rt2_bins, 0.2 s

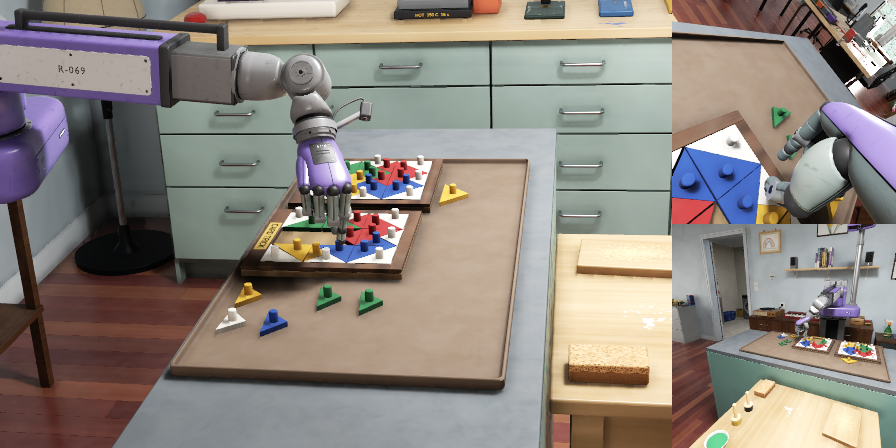R 623 -242 72, -1 1 -100, 18 -98 -1, 7, tips 15 29 122, 15 66 123, 7 35 86, -8 31 77, -18 32 69. Base. Camera 631 -1771 688, -1 93 -37, 100 -2 -6

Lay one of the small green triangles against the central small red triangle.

0 121 93 127 128 129 194 236 128 128 128 128 128 128 128 128 128 128 128 128 128 128 128 128 128 128
